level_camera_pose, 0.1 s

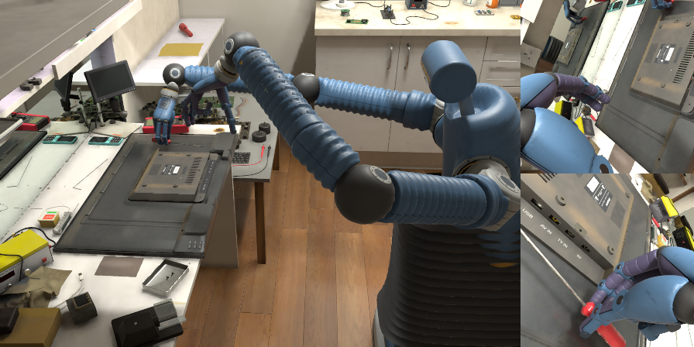R -369 882 1708, -14 99 3, -28 0 -96, 15, tips 16 27 145, 23 57 142, 6 57 142, -9 36 58. L -147 612 1259, -6 99 -16, 86 -2 -50, 116, tips 15 27 139, 24 -111 142, 6 -111 142, -9 -31 71. Camera 952, -1 52 85, 100 3 0
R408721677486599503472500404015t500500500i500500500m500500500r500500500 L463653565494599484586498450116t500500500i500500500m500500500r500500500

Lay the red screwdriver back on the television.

R408723677486599503472500404000t501515499i499492497m500492496 L463653565493599484586498450116r500500501
